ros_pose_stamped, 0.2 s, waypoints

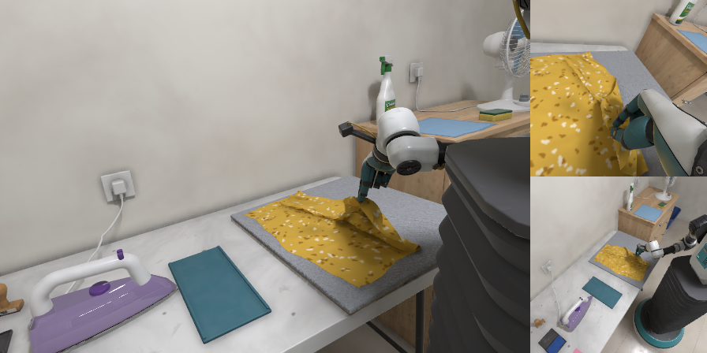R 261 -392 151, 28 7 -96, 2 -100 -6, 0, tips 15 40 124, 17 53 125, 7 45 63, -10 43 56, -22 42 51. Camera 255 386 491, 30 -90 -33, -95 -28 -9
pose: {position: {x: 0.2611, y: -0.3924, z: 0.1513}, orientation: {x: -0.990, y: -0.005, z: -0.140, w: 0.033}}
gripper: {position: 0.0000}
thumb: {thumb_x: 0.0147, thumb_y: 0.0402, thumb_z: 0.1239}
index: {index_x: 0.0167, index_y: 0.0527, index_z: 0.1249}
middle: {middle_x: 0.0068, middle_y: 0.0450, middle_z: 0.0626}
ring: {ring_x: -0.0101, ring_y: 0.0429, ring_z: 0.0560}
little: {little_x: -0.0221, little_y: 0.0416, little_z: 0.0506}

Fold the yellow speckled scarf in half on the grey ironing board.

pose: {position: {x: 0.2925, y: -0.3589, z: 0.1293}, orientation: {x: -0.980, y: -0.053, z: -0.156, w: 0.108}}
thumb: {thumb_x: 0.0187, thumb_y: 0.0667, thumb_z: 0.1114}
index: {index_x: 0.0217, index_y: 0.0277, index_z: 0.1119}
ring: {ring_x: -0.0102, ring_y: 0.0431, ring_z: 0.0560}
little: {little_x: -0.0215, little_y: 0.0417, little_z: 0.0513}
